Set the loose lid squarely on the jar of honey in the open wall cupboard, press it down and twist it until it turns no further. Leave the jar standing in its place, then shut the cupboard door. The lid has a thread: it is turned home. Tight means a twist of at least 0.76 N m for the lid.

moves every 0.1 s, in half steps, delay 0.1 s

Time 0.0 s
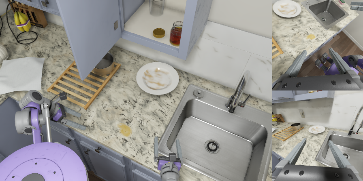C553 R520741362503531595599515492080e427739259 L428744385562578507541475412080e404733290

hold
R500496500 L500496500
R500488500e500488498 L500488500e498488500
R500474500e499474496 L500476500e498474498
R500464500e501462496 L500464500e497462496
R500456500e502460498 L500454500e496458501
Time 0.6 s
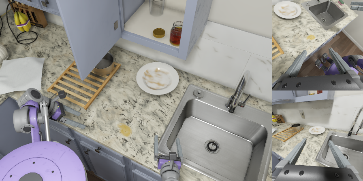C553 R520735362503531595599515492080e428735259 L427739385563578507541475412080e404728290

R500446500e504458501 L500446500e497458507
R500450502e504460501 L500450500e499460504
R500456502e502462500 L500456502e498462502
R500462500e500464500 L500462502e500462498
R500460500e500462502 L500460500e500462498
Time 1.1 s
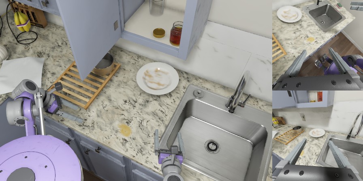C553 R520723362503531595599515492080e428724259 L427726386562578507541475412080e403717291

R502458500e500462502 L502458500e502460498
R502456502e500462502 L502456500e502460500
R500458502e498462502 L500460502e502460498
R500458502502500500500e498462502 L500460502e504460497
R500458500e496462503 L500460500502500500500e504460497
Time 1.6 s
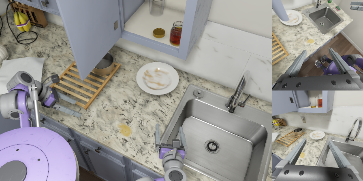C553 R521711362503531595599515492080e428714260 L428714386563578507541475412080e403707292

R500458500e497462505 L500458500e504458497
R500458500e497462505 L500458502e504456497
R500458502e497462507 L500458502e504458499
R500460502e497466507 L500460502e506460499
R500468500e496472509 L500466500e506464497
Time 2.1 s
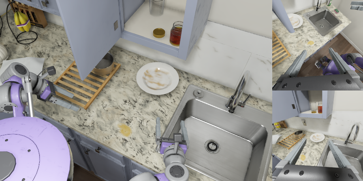C553 R521700362503530595599515492080e428704261 L428703386563577508541476412080e405696291

R500482498498500500500e494480509 L500478498498500500500e507472495
R500494498e495490507 Le505484495
L500502498
R497502496
hold
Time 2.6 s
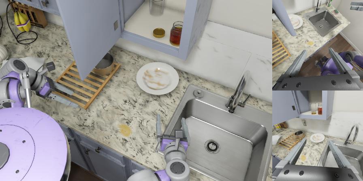C553 R521698362503532595599515492080e426701262 L428701386562578507541475412080e406692290

hold
L518500507504498499490
L539506511506494499500
L565508510512488498500
L584510514516482497500
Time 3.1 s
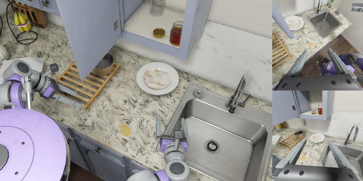C553 R521698362503531595599515492080e427701262 L435702387562577514545479413070e401694285

L599504518519480490500
L606494523521484484500
L604486531522490477500
L599482540519494474500
L592484556518492476500
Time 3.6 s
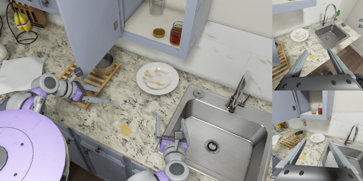C553 R520697362503531595599515492080e427701262 L462701394570563534553486416070e381695285

L587486571519486480500
L580484580517482484500
L577478583516480489500
L573470584515482491500
L571466584515486493500
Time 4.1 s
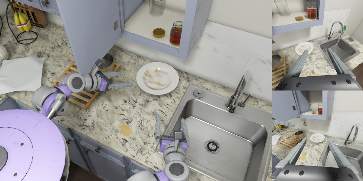C553 R520697362503531595599515492080e426701262 L483696414571548552563491423070e380690301

L564470590513488495500
L556472593510488498500
L547476599508490500500
L542478602509490502500
L534482605509490502500
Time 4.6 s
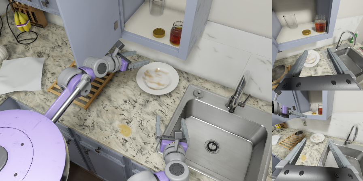C553 R520697362503531595599515492080e426701262 L498689439565543563570497429070e395686321

L530482604506490501500
L524486593506492499500
L521490577506494497500
L516494552504496497500
L512498528
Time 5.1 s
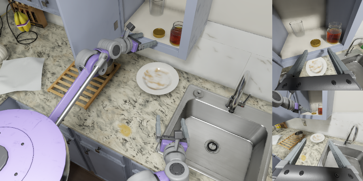C553 R520698362503531595599515492080e426701262 L504686461561539568574500433070e408688339

L506500509
hold
L500500500
hold
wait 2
L503502506
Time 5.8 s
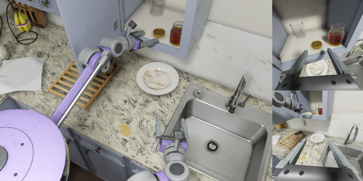C553 R520697362503531595599515492080e427701262 L505686462561539569575500433070e409689340

L511506514
L519512527
L527514536
L530516541
L530518541
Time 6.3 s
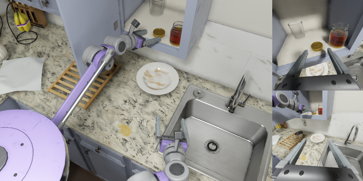C553 R520697362503531595599515492080e427701262 L510688469561539569575500433070e414692347

L528516538
L524512532
L521510525
L518508519
L510506512
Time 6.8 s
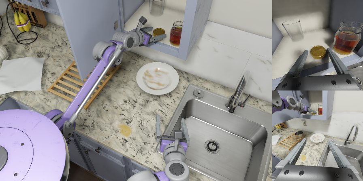C553 R520697362503531595599515492080e427701262 L516692477561539569575500433070e421697356

L505504507
L503500504
hold
hold
L500500500500498500495
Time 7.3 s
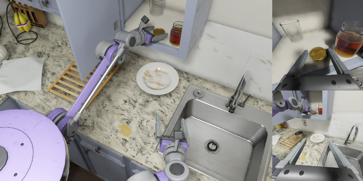C553 R520697362503531595599515492080e427701262 L518693479561539569575500433070e422698357

hold
L500500500500500500495
L500500500500500500495
L500500500500500500495
L500500500500500500495
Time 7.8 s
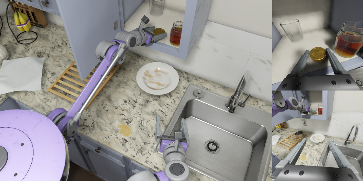C553 R520697362503531595599515492080e427701262 L518693479561539569575500434058e422698357

hold
L500500500500500500495
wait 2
R499500504499494494494 L497496496
R498500509498486488500 L494488491
R495502515496474478500 L482482479
R494502522494464467500 L469478463
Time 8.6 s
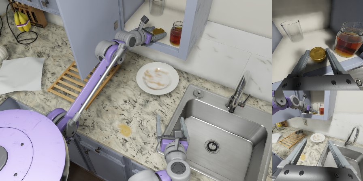C553 R520698363499532595600509499074e430699263 L517691477561539569575500434058e420697355

R493504526494456460500 L461478442500502500500
R495504525494452458500 L462482428500504502500
R496506523494450456500 L482496416502510502500
R496508523496450456500 L503512408502514502500
R498510523496450458500 L517532407500516502500
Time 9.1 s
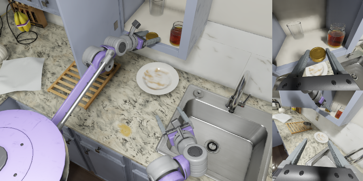C553 R519699369474543587588473540074e447690268 L509688459564538567572501430058e407688337

R500510520496450460500 L524548410498518502500
R501510518498448460500 L527562416498520502500
R503510518498448460500 L525568420498520502500
R503512518498448460500 L524572422498520502500
R505514517501448461500 L524574422498520502500
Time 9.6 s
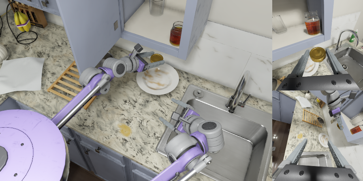C553 R519702375456558568545448573074e465686276 L515702436573539555559502420058e398686325

R507514515501448461500 L524574424498520502500
R509516515499446462500 L522574424500520502500
R509516515499446464500 L522572423500520502500
R511516516501446463500 L521568419500522502500
R513516514501446463500 L526556412498524500500
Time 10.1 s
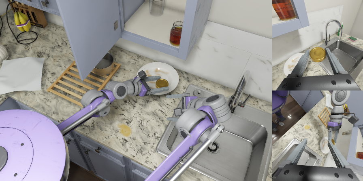C553 R521706379451575544485443581074e479686286 L521722416582540542544503410058e392686321

R515516513501444465500 L529540407498524498500
R517516515500444465500 L534514412498524498500
R517514515500444465500 L536494422498522498500
R519514517501444465500 L530484445496516499500
R519512517501444465500 L519482470495510497500
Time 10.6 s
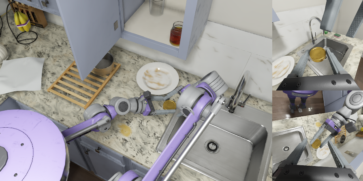C553 R525710383461590521431456558074e488689298 L530727393589540524525501403058e390686320

R517512517500444467500 L510488488498506498500
R516510517498444468500
R514510518498444468500
R510508519498444468500
R501506518497446472500
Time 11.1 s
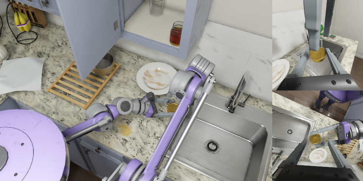C553 R530713387483598506402483513074e490692307 L531725391590540520522500402058e390686320

R497506515497450474500
R494504511496464480500
R495502507498478488500
R498502502499490496500
hold
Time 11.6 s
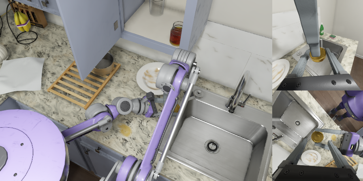C553 R529714390500600500402500479074e488692308 L531725391590539520522500402058e390686320

R500500500500500500500
hold
hold
R500510500
R500522500
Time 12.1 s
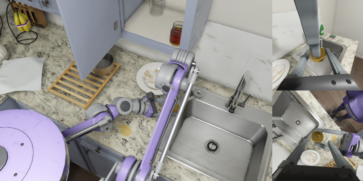C553 R529714390500600500402500478074e488692308 L531725391590539520522500402058e390686320

R502536500
R502546500
R502548500
R500540500
R500526500
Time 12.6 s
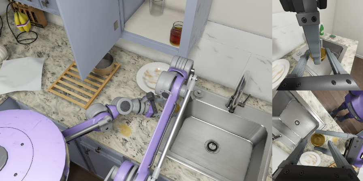C553 R529725390500600500402500478074e485690302 L531725391590539520522500402058e390686320

R500516500
hold
hold
R500500500500500500460
R500500500500500500460
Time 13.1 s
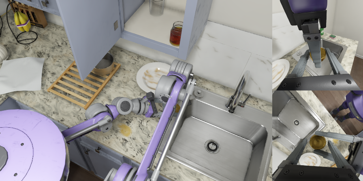C553 R529728390500600500402500478074e485689301 L531725391590539520522500402058e390686320

R500500500500500500460
R500500500500500500460
R500500500500500500490
R500500500500500500490
R500500500500500500490
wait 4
L500500500500500500522
hold
hold
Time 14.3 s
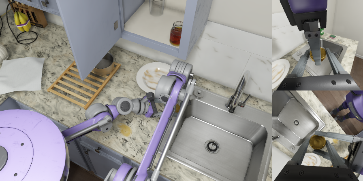C553 R529728390500600500402500478058e485689301 L531725391590539520522500402062e390686320

hold
hold
hold
L494504499
L485510497
L470520493
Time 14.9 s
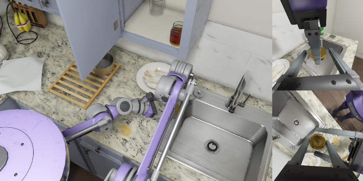C553 R529728390500600500402500478058e485689301 L530726391590539520522500402080e389686320

L453532491
L440528493
L429510501502498500500
L430484517502496500500
L436458537502492500500
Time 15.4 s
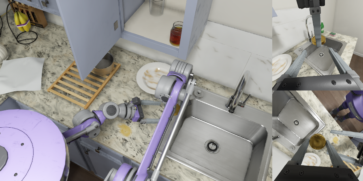C553 R529728390500600500402500478058e485689301 L514730391590539522523501403080e381688311

L454442556502490498500
L477434570503490495500
L499432578503490495500
R502500502500498500500 L515434581503490493500
R500500500500488500500 L526436581504490491500
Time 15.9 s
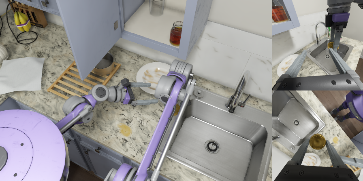C553 R529728390500600500402500478058e485689301 L509713409589535530532502405080e386687311

R500500500500472500500 L532436581504490491500
R500500500500448500500 L535436579504490491500
R500500500500424500500 L535436579504490491500
R500500500500410500500 L532438581504488491500
R500500500500404500500 L528440584504488491500
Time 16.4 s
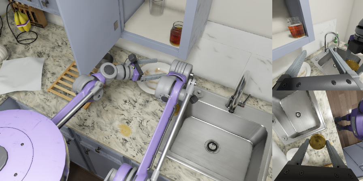C553 R529728390500600500428500431058e485689301 L518696430588527539540502408080e398686325

R500500500500402500500 L523448589502490491500
R500500500500400500500 L520456592502492491500
R500500500500402500500 L516466586501494494500
R500500500500406500500 L514476575499496494500
R500500500500422500500 L514486552
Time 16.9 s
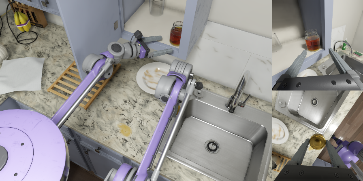C553 R529728390500600500509500400058e484689301 L523685453587522545546500411080e410690342

R500500500500444500500 L512494528
R500500500500468500500 L510498510
R500500498500486500500
hold
hold
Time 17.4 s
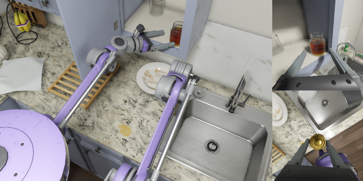C553 R529728390500600500536500407058e484689301 L525684457587521545546500411080e413691346

hold
L507500505
L514498512
R500500502 L524498518
L528498521
L526502519
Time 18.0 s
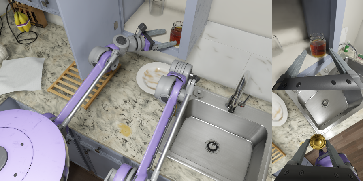C553 R529728390500600500536500407058e485689301 L529684460587521545546500411080e417694351

L521504516
L516502511
L510502508
L505502507
L505502505
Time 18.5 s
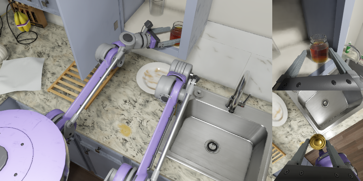C553 R529728390500600500536500407058e485689301 L533685463587521545546500411080e420697355

R500500500 L507502507
L514504508
L520506510
L523506512
L520506510
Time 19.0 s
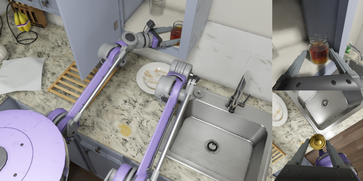C553 R529728390500600500536500407058e485689301 L537685465587521545546500411080e423700359

L514504508
hold
hold
L500500500
L502500500500500500460
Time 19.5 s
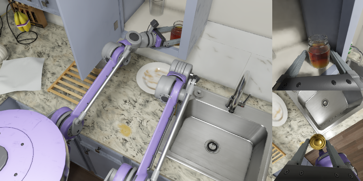C553 R529728390500600500536500407058e485689301 L539686466587521545546500411080e425701360

L502500500500500500460
L500500502500500500460
L498500502500500500490
L498500502500500500490
L498500500500500500490
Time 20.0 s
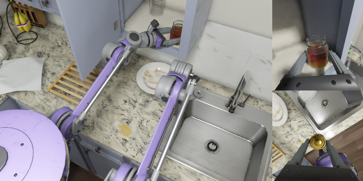C553 R529728390500600500536500407058e485689301 L540686466587521545546500411069e425701360

hold
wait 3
L496496501
L493490497
L480482490
L465478478
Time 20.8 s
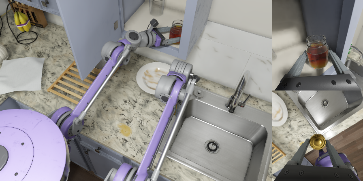C553 R529728391500600500536500407058e485689301 L538684466587522545546500411069e424700359

L449476467502498498500
L442480454500496500500
L445488435500494500500
L456500419500492500500
L475524409500498500500
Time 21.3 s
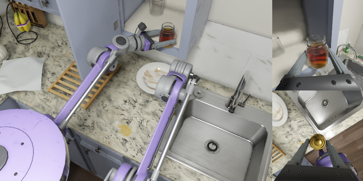C553 R529728391500600500536500407058e485689301 L524681452585521549550500413069e410689341

L491546410500504500500
L502570424498510500500
L508586437498512502500
L511598453500510502500
L509604464500508500500
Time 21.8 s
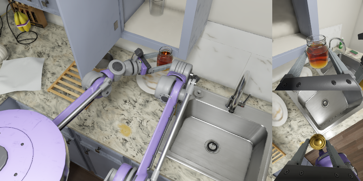C553 R529728391500600500536500407058e485689301 L524701433588521543544500410069e400686328

L508606468500508500500
L508604468500508500500
L510604466498508500500
L511602459498508502500
L513596449500508502500
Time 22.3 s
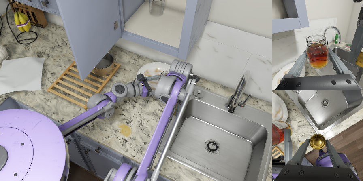C553 R529728391500600500536500407058e485689301 L527729423591521537537500407069e401686329

L515588438500510502500
L516574424500512500500
L516560411500514500500
L516540403500514500500
L515520406500514500500
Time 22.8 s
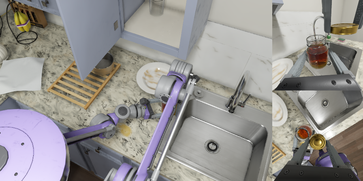C553 R529728391500600500536500407058e485689301 L531748402594521527527500404069e403686330

L510506427500512500500
L506500454
L502498479
L499498494500502500500
hold
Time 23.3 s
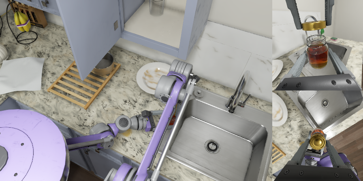C553 R529728390500600500536500407058e485689301 L533749391595521521522500402069e401686328

hold
hold
R500508500
R500516498
R498524498500498500500 L500498500
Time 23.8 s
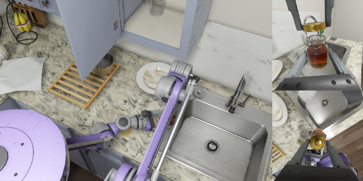C553 R529729390500600500536500407058e484689301 L533749391595521521521500402069e401686328

R498526498500492500500
R498520500500482500500
R500512500500474500500
R500508500500470500500
R500508500500468500500
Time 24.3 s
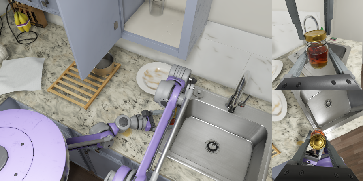C553 R529734390500600500552500415058e483689299 L533749391595521521522500402069e401686328

R500508500500466500500
R500506498500468500500
R500504498500474500500
R500504500500482500500
R500502500500490500500
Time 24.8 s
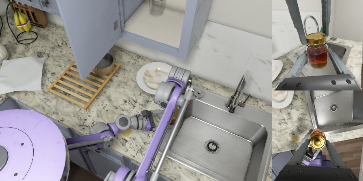C553 R529736390500600500572500430058e483689299 L533749391595521521522500402069e401686328

hold
hold
hold
R500504500
R500506500500504500500
R500508500500522500500
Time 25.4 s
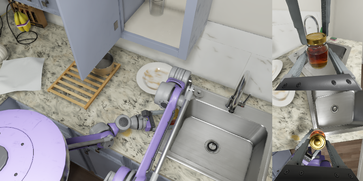C553 R529736390500600500572500431058e483689299 L533749391595521521521500402069e401686328

R500508500500544500500
R500508500500568500500
R500508500500586500500
R498508500500596500500
R498508500500596500500
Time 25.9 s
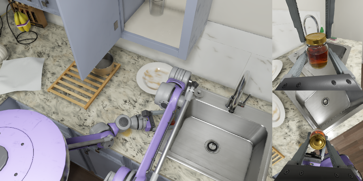C553 R529736390500600500518501402058e483689298 L533749391595522521521500402069e401686328

R498506500498596500500
R500508500500596500500
R500508500500596500500 L500494500
R500508500500596500500
R500508500500596500500
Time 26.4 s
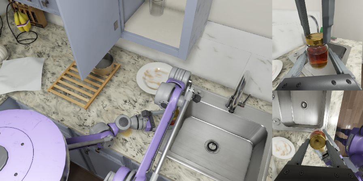C553 R529736390500600500436500423058e483689299 L533749391595521521521500402069e401686328

R498508500500596500500
R498508500500596500500
R498508500500596500500
R500508498500596500500
R500506498500596500500
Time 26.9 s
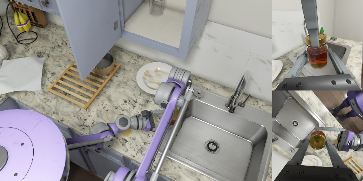C553 R529736390500600500400500499058e483689299 L533749391595521521521500402069e401686328

R500506500500596500500
R498506500500596500500
R498508500500596500500
R498508500500596500500
R500506500500596500500
